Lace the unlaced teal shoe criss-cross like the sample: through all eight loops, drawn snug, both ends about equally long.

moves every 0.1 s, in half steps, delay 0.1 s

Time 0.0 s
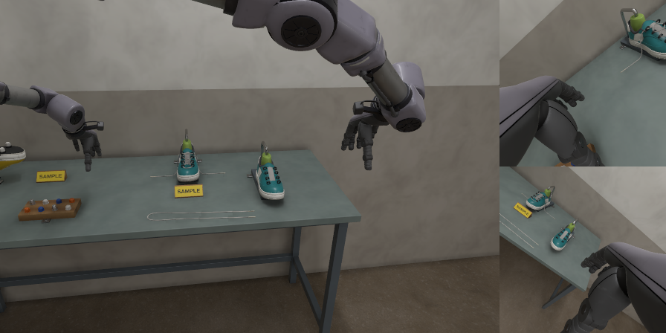C526 R565587457500600500484500599096t515488623i526605624m505606625r484606622l460602603e515503390 L372626522500600500516500401096t515512623i526395624m505394625r484394622l460398603e342536434

hold
Rm500498500
Rm500481499r501490501l500498501
Rm500456485r504458494l505476507
Rm500444462r505436467l511447495
Ri500499500m500457456r504447447l512439467
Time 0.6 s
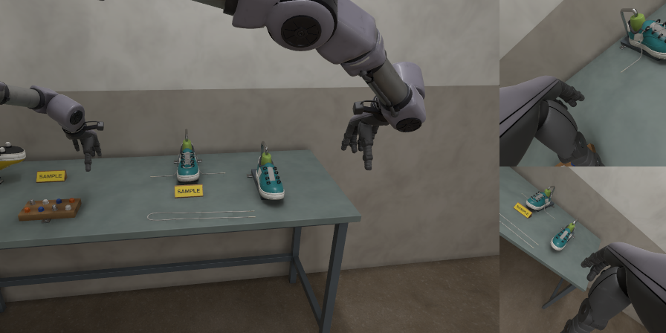C526 R565587457500600500484500599081t515488623i526605624m505563611r488564615l466577610e515503390 L372626522500600500516500401096t515512623i526395624m505394625r484394622l460398603e342536434

Rm500481467r501476456l508460453
Rm500495486r500496477l502488464
Ri500501500m500499493r500499493l499501484
Rm500500496r500500495l500501494
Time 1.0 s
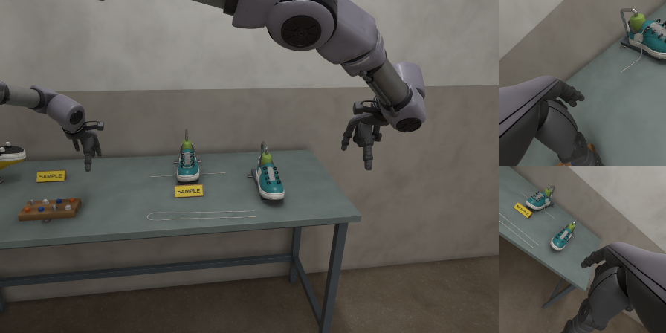C526 R565587457500600500484500599071t515488623i526605624m505543578r489539570l473538563e515503390 L372626522500600500516500401096t515512623i526395624m505394625r484394622l460398603e342536434

Lm500502500
Lm500519499r501511501l500502501
Rm500500499l500500499 Lm500544485r504542494l505524507
Lm500556462r505563467l511553495
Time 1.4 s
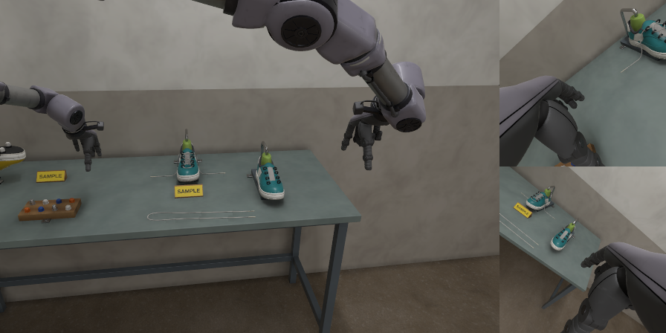C526 R565587457500600500484500599072t515488623i526605625m505544575r489540567l473538560e515503390 L372626522500600500516500401093t515512623i526395624m505415623r485409623l461404606e342536434

Li500501500m500543456r504552447l512561467
Lm500519467r501524456l508540453
Lr500505478l502512464
Li500499500m500501494r500501493l499499484
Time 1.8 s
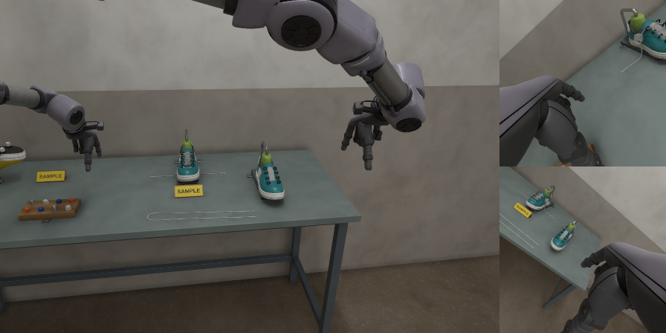C526 R565587457500600500484500599072t515488623i526605625m505544574r489540567l473538560e515503390 L372626522500600500516500401071t515512623i526396625m505456579r489460572l473463566e342536434

Ri500499500 Li500501501m500500496r500500495l500499494
R500506500502502501500t500503501i500496501 L498498506504502501500t500497501i499508501
R498514499504506500500t500507501i499493501 L492494516509506504500t500493501i499512501m500500498
R497514497504506500500t500510501i499491501 L490496515511506504500t500490501i499513500r500500499l500500499
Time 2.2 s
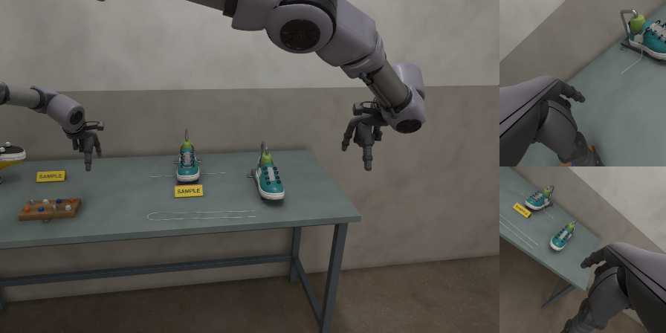C526 R565588457500600502486498599067t515491624i525601625m505544574r489540567l473538560e515504389 L371625524499600503514503401065t515509624i525403626m505456575r489460567l473462560e342536434

Rt500511500i499490500 Lt500489501i499511496
Rt500510498i499490497 L502500501t500490498i499510491
Rt500511493i499490492 Lt500489493i499510487
Rt500511489i499490489 Lt500489489i499509488
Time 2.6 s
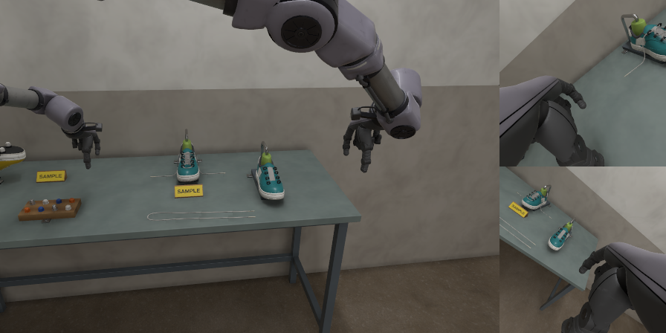C526 R564589457500600502487498599045t515505622i524587623m505544574r489540567l473538560e515503389 L371625525498600506513506401043t515495623i524418617m505457574r489460566l473462560e342537434

Rt500511486i499490487 Lt500489486i499509493
Rt500510490i499490491 Lt500490490i499510497
Rt500510494i499490495 Lt500490494i499510499
Rt500510499i499490499 L497500503502500501500t500490498i499510499
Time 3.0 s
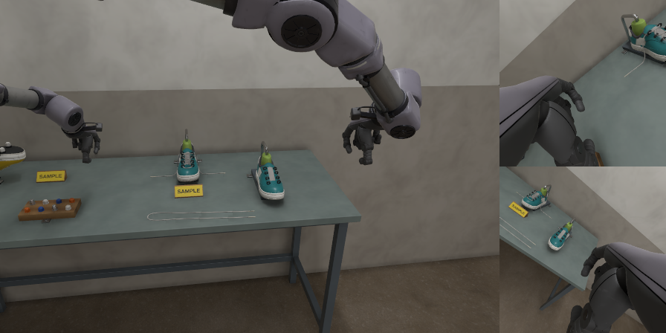C526 R564589457500600502487498599026t515518609i523574610m505544574r489540567l473538560e515503389 L371625525498600506513506401024t515482609i523430610m505457574r489460566l473462560e342538434

Rt500506500i499495500 L490500509507502503500t500490499i499505499
Ri499495500 L482498519514506503500t500491500i500503500
Ri500496500 L475498525521508506500t501496498i500506497m500500498r500500499l500500499
Rt500501500 L467494530529512509500t500505500i500502500m500499500r500499500l500501500
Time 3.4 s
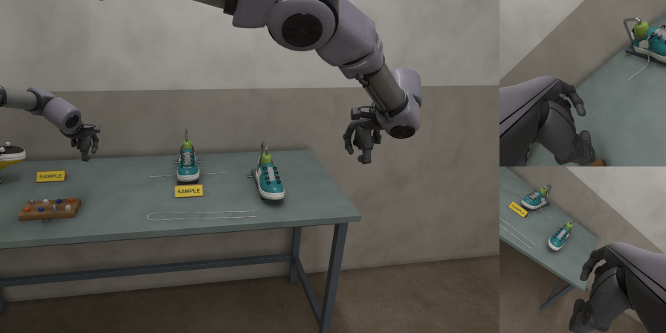C526 R564589457500600502487498599016t515524609i523566610m505544574r489540567l473538560e515503389 L367625529495599516509516402009t516471608i522437609m505457574r489460566l473462559e340539433

Rt500502500 L465492529532516512500t500503500m500500501r500499500l500500501
Rt500503500 L460490530537520515500t500499501i500499502m500500501r500500501l500500501
Rt500500499i500499499 L463486528541526516500
Rt500503498i499495498m500500499r500500498l500500499 L464484520544532519500t500495500
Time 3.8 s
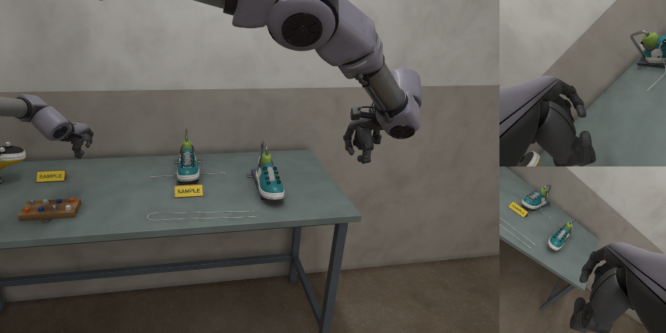C526 R564589457500600502487498599012t516527609i522564610m505544574r489540567l473538560e515503389 L359622537490590541492541409010t516472609i522438610m505456574r489460566l473463560e337545428

Rt500501500i500499500m500499500r500500499l500499500 L473480509544540524500t500492498i499507497m500500499r500500499l500500499
Rt500501500i500499500m500499500l500499500 L487476499543548528500t500498500i500500499m500501500
Rt500501501i500503501m500500501r500500501l500500501 L503476488540556531500i500499500m500501500
L518480477535564535500m500500501
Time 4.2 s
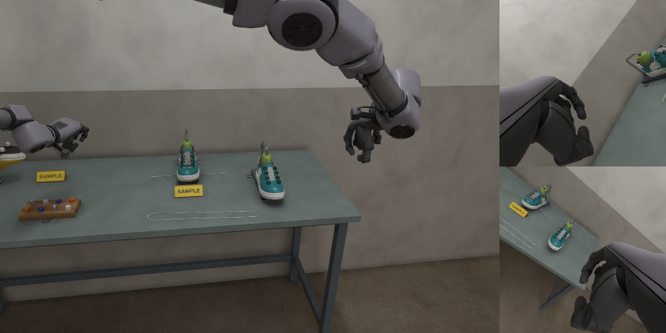C526 R564589457500600502487498599010t516528608i522563609m505543574r489540566l473537559e515503389 L356617538494571570454560435005t516468608i522440609m505457574r489460566l473463559e333552422

L532488461530570540500
L533500449524576544500m500499500r500500501
L526516433516580547500
L513532419505578547500
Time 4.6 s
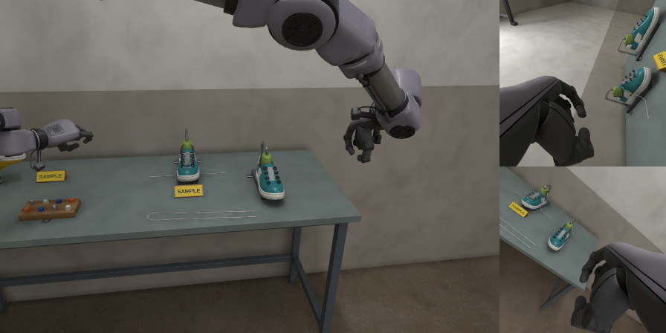C526 R564589457500600502487498599010t516528609i522564609m505543575r489540566l473537560e515503389 L363616528515559580413546482007t516469608i522439609m505456574r489460566l473463559e331555418

L496546406496576548500
L475552400489572549500
L453552396483568549500
L435546397475560546500
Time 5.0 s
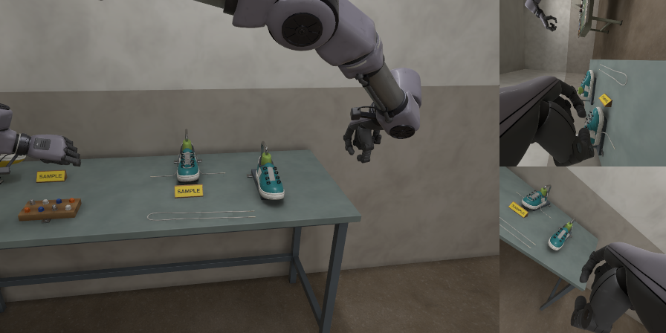C526 R564589457500600502487498599010t516528609i522564609m505543575r489540566l473537560e515503389 L359627506530572563406513531007t516469608i522439609m505456574r489460566l473463559e330558414

L421538400471554547500
L413528404467546545500
L412516412467538541500
L415504421466532536500
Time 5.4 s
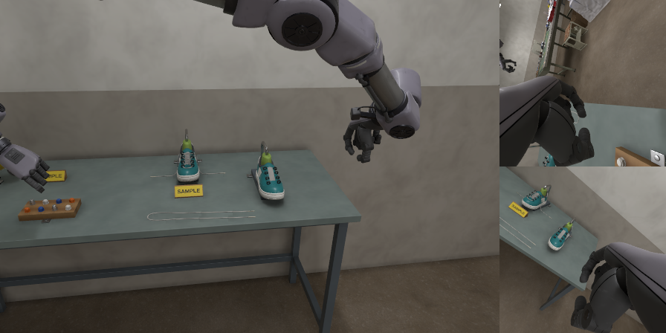C526 R564589457500600502487498599010t516528609i522564609m505543575r489540566l473537560e515503389 L341634484521591535421495560007t516469608i522439609m505456574r489460566l473463559e328559412

L420494434470526533500
L431488445473520530500
L445488455475514525500
L459488467480510518500
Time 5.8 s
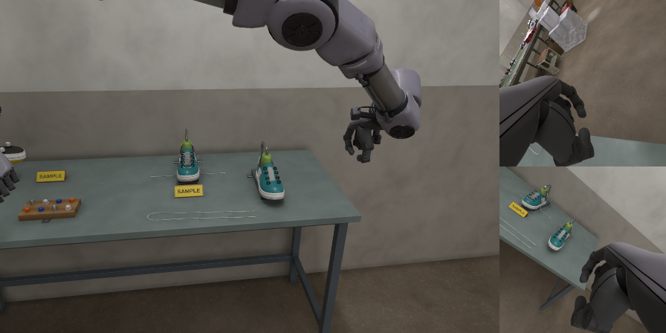C526 R564589457500600502487498599010t516528609i522564609m505543575r489540566l473537560e515503389 L325632470504599514432493573007t516469608i522439609m505456574r489460566l473463559e327560411

L472490478487506512500
L487494489493504506500
hold
hold
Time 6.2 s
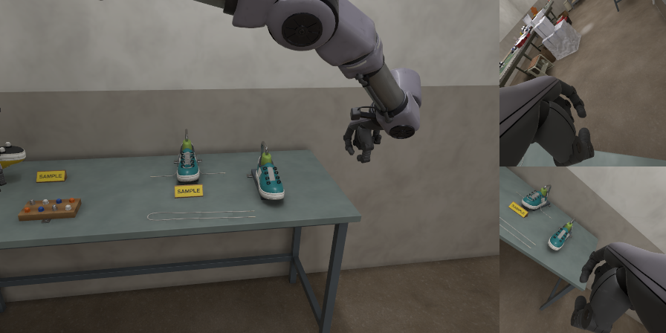C526 R564589457500600502487498599010t516528609i522564609m505543575r489540566l473537560e515503389 L321631467499600508435494576007t516469608i522439609m505456574r489460566l473463559e327560411

hold
hold
hold
R499504504502502501500
R492508510506504502500
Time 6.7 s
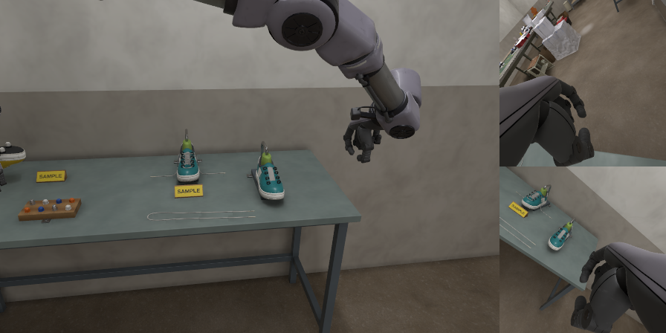C526 R564589457500600503487497599010t516528609i522564609m505543575r489540566l473537560e515503389 L321631467499600508435494576007t516469608i522439609m505456574r489460566l473463559e327560411

R484516519510506502500
R477522532514510503500
R469528541517514505500
R456532552521518506500 L498500499
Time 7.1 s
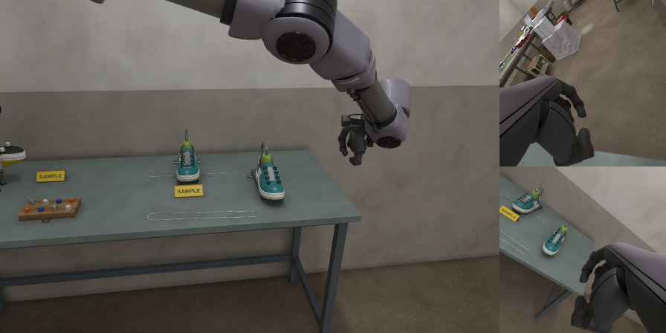C526 R560594463498599512494488599010t516528609i522564609m505543575r489540566l473537560e514510386 L321631467499600508435494576007t516469608i522439609m505456574r489460566l473463559e327560411

R443532563523520507500
R430532575523524511500
R417530586524526516500
R405526589521528517500
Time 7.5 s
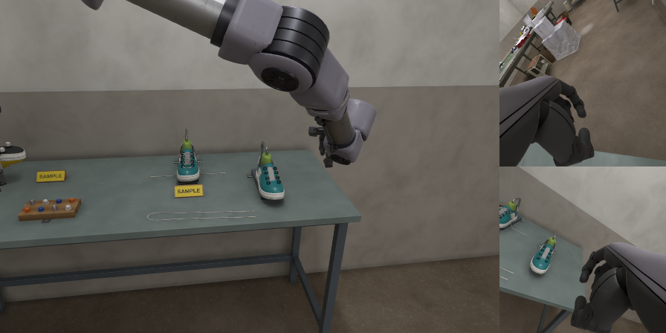C526 R545600479493595529513472595010t516528609i522564609m505543575r489540566l473537560e509521384 L321631467499600508435494576007t516469608i522439609m505456574r489460566l473463559e327560411

R395522586513528520500
R387524574505530526500
R384532555495528530500
R373542534484522535500
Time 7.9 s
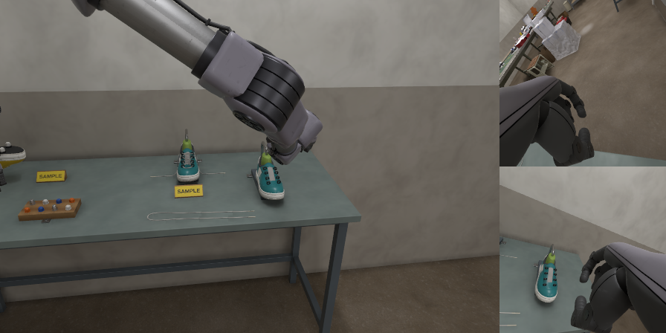C526 R521606495483592536538472588010t516528609i522564609m505543575r489540566l473537560e501536384 L321631467499600508435493576007t516469608i522439609m505456574r489460566l473463559e327560411

R353544518475514537500
R331538504467504541500
R306524495463490544500
R291504485465478544500
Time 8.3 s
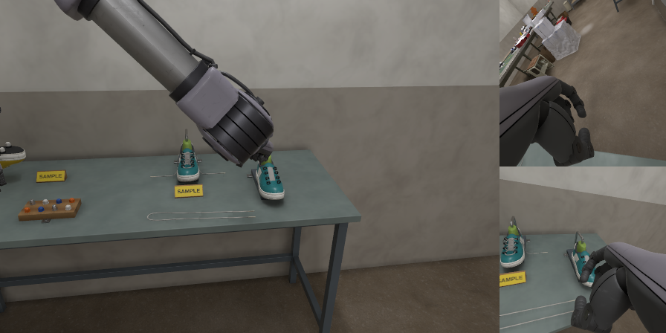C526 R484613496457589517545504589010t516529609i522564610m505543575r489540566l473537560e490549386 L321631467499600508435494576007t516469608i522439609m505456574r489460566l473463559e327560411

R282478475467466545500
R275456459469454546500
R271440438473444547500
R274446407479440554500
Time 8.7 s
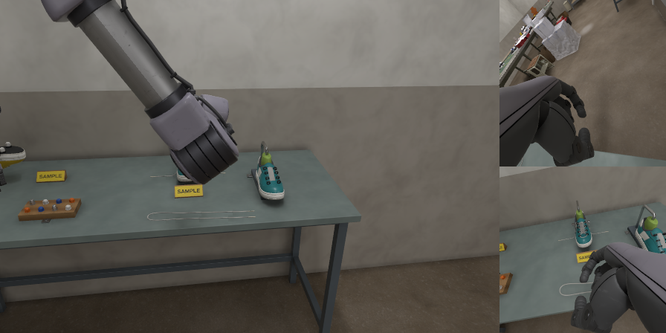C526 R435604486431570482510534594010t516529609i522564610m505543575r489540566l473537560e476559390 L321631467499600508435494576007t516469608i522439609m505456574r489460566l473463559e327560411

R301474389484450558500
R338504387486470557500
R371522398486488552500
R391524410485498548500
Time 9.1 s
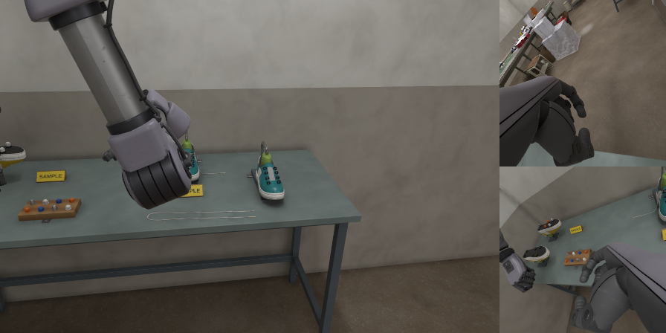C526 R398601463417536458472538588010t516529609i522564610m505543575r489540566l473537560e457568380 L321631467499600508435494576007t516469608i522439609m505456574r489460566l473463559e327560411

R410520424486504542500
R426512437488508536500
R441508447489508528500
R453504460491506522500
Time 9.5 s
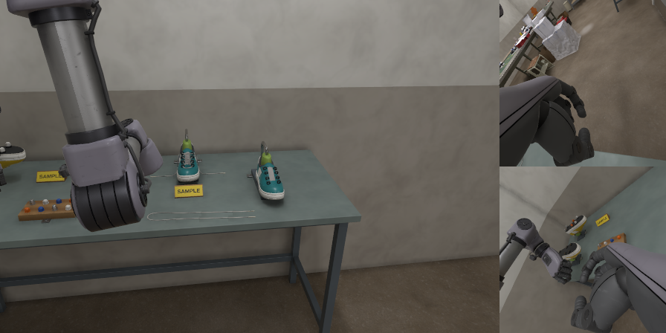C526 R380602449409509459465536586010t516529609i522564610m505543575r489540566l473537560e444569369 L321631467499600508435494576007t516469608i522439609m505456574r489460566l473463559e327560411

R466500472493504517500
R481500484496504509500
R492502493
hold
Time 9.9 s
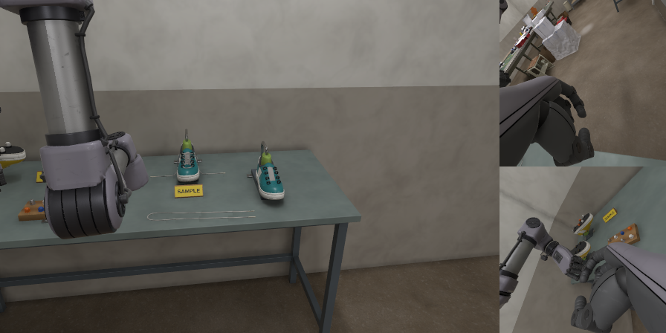C526 R375601445408500462464536586010t516529609i522564610m505543575r489540566l473537560e440569365 L321631467499600508435494576007t516469608i522439609m505456574r489460566l473463559e327560411

hold
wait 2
B501498499
B503493498
B505486495
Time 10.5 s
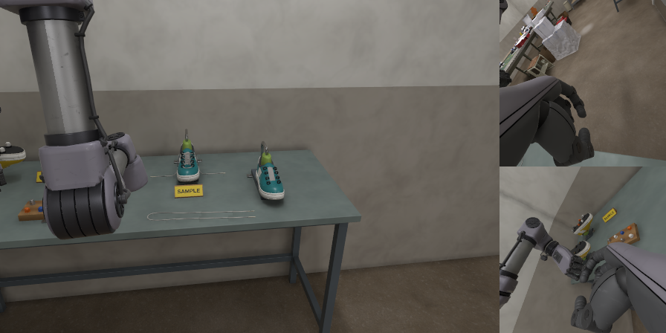C526 R375602445408500462464536586010t516529609i522564610m505543575r489540566l473537560e441569365 L321631467499600508436494576007t516469608i522439609m505456574r489460566l473463559e328560412

B507479493
B510472490
B513466488
B515460486
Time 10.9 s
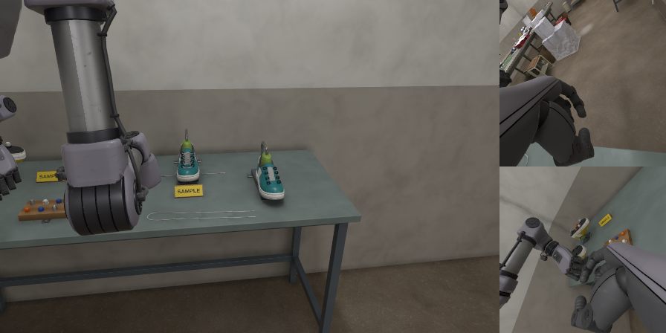C526 R386602450407500464466536587010t516529609i522564610m505543575r489540566l473537560e451569369 L333631473499600508437494578007t516469608i522439609m505456574r489460566l473463559e340560419

B516455484
B518448482
B520444481
B521440479
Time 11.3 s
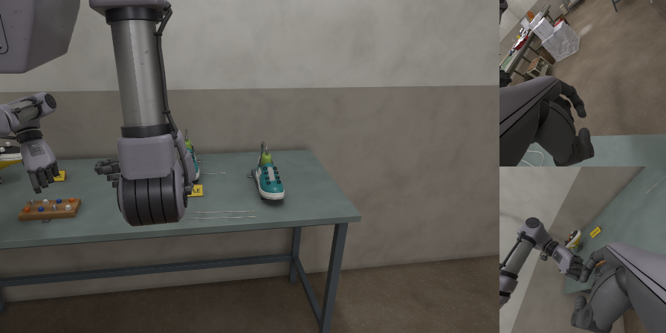C526 R409602460405500469471536589010t516529609i522564610m505543575r489540566l473537560e471569376 L357631486500600508441494581007t516469608i522439609m505456574r489460566l473463559e363560432

B522438478
B523434477
B523433477
B523432476
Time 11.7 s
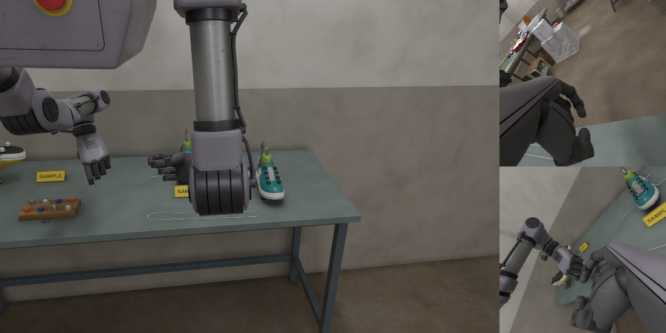C526 R441602472403500475477536590010t516529609i522564610m505543575r489540566l473537560e497569384 L391631501501600508447494584007t516469608i522439609m505456574r489460566l473463559e393560446

R499500497 B524431476
B525431476
B524431476
B523434477
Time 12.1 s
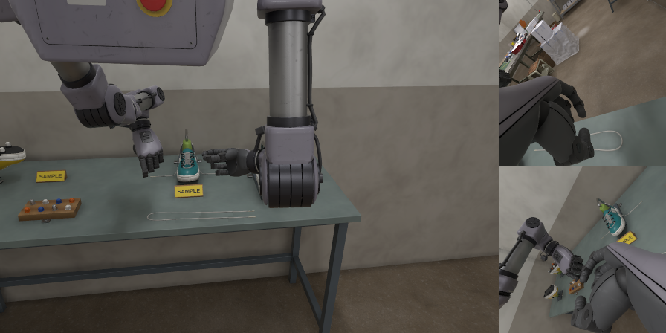C526 R476601481402500482483536592010t516529609i522564610m505543575r489540566l473537560e526569390 L428631514501600508453494588007t516469608i522439609m505456574r489460566l473463559e426560460

B522436478
B521440479
B520442479
B519448481
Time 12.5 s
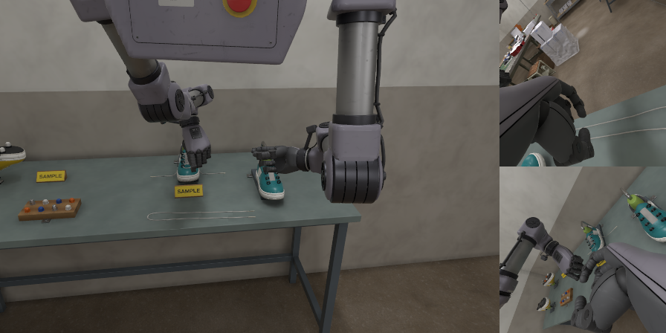C526 R508601488401500488489536593010t516529609i522564610m505543575r489540566l473537560e551569393 L463631524502600508459494591007t516469608i522439609m505456574r489460566l473463559e457560469

B517452483
B515459486
B513464488
B511471490
